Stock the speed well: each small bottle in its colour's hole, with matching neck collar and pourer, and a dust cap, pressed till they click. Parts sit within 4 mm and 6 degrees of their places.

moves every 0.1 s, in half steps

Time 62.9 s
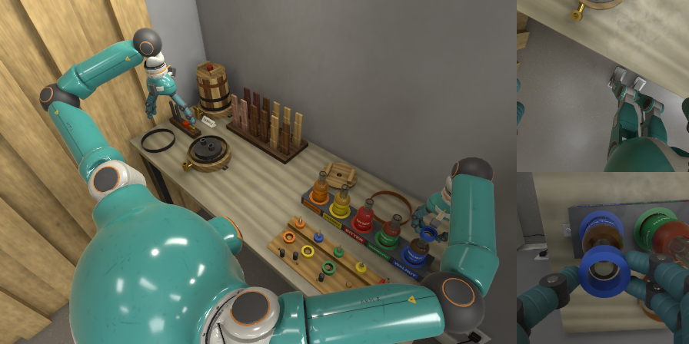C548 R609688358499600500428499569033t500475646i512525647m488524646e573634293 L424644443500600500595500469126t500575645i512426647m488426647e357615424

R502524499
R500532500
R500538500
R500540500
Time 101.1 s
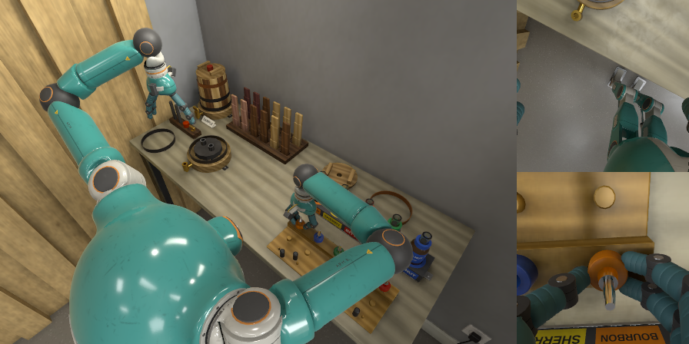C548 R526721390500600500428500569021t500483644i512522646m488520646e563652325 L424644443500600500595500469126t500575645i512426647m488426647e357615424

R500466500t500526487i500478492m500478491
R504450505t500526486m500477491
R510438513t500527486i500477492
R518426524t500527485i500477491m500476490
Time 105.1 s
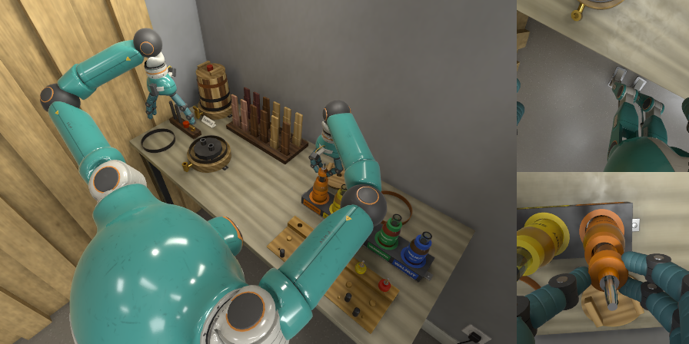C548 R546688418498600502428497569020t500484643i512522646m488519646e550635343 L424644443500600500595500469126t500575645i512426647m488426647e357615424

hold
hold
hold
hold
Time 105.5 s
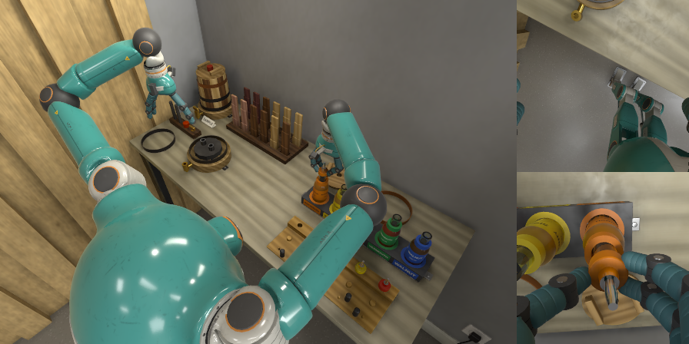C548 R546687418498600502428497569020t500484643i512522646m488519646e550635343 L424644443501600500595500469126t500575645i512426647m488426647e357615424

hold
Rt500530483i500474490m500474489
R500502500t500516494i500487496m500487496
R500504500t500499500i500499500m500499500
Rt500498500i500501500m500501500
Rt500498500i500503500m500503500
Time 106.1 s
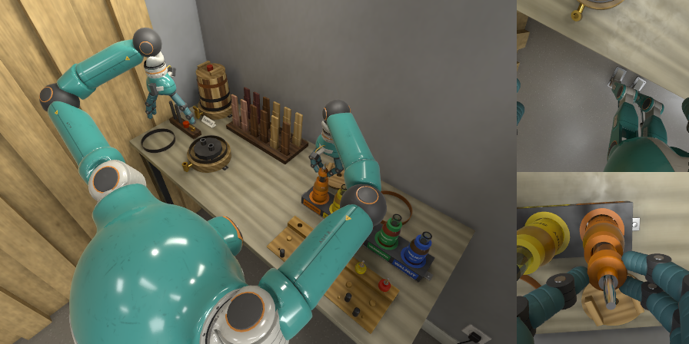C548 R546687418498600502428497569024t500481644i512523646m488521646e550635343 L424644443501600500595500469126t500575645i512426647m488426647e357615424

Rt500498500i500504500m500504500
R500498500t500490500i500509500m500510500
R499482498t500487501
R499460498i500504500
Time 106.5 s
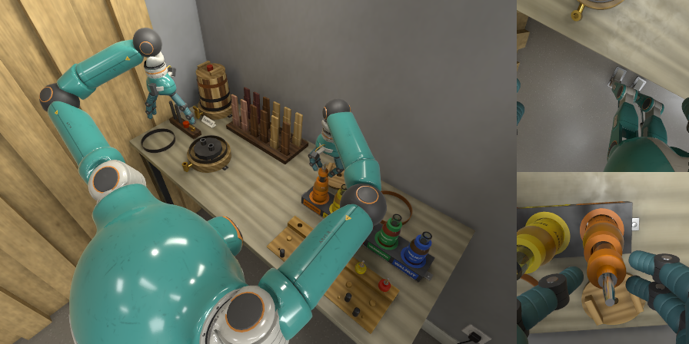C548 R546686418498600502428497569039t500473645i512530646m488528647e550634343 L424644443500600500595500469126t500575645i512426647m488426647e357615424

R499430496t500495501e495458496
R498416484e500450490
R493436450e529464458
R488474417
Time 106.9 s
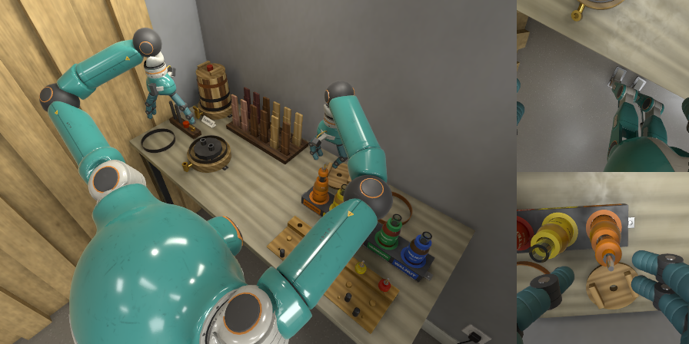C548 R545671414498600503428497569046t500468645i512531646m488531647e552626339 L423644443501600500595499469126t500575645i512426647m488426647e357614424

R487514402
R488542404497500500500
R487562412
R486574421497500500500
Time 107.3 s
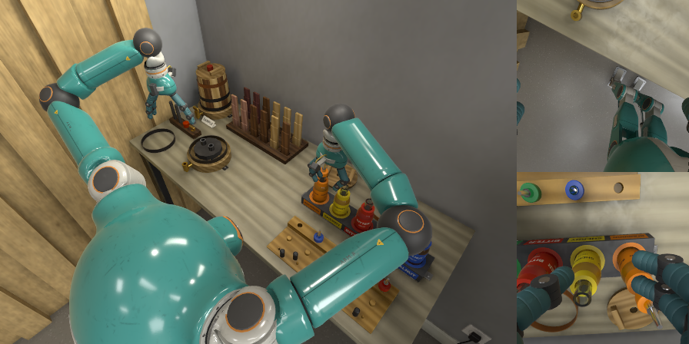C548 R543677394500600502428498569046t500468645i512531646m488531647e564630322 L424644443501600500595500469126t500575645i512426647m488426647e357614424

R488584431
R493590440497500500500e524536452
R493598450e517538462
R494598462
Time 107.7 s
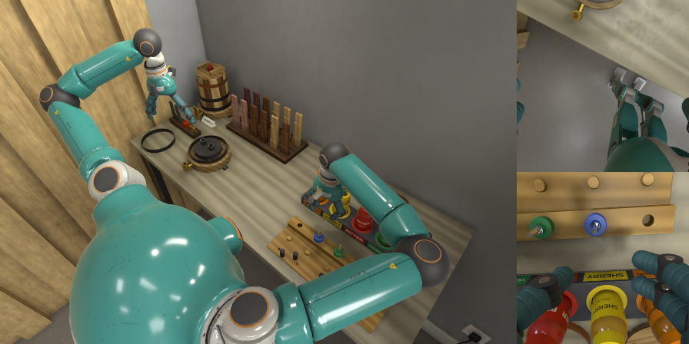C548 R541697380500600501428500569046t500468645i512531646m488531647e570638311 L424644443500600500595500469126t500575645i512426647m488426647e357615424

R496588475
R498580484
R500558493499500498500
R499536498
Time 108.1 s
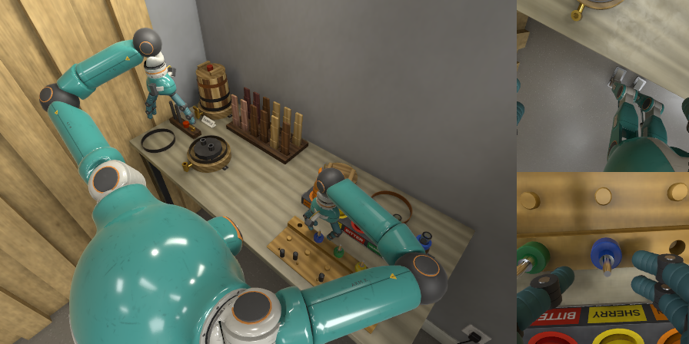C548 R540712376500600500428500569046t500468645i512531646m488531647e570647308 L424644443501600500595500469126t500575645i512426647m488426647e357615424

R500516503500500500500
R500506500
hold
hold
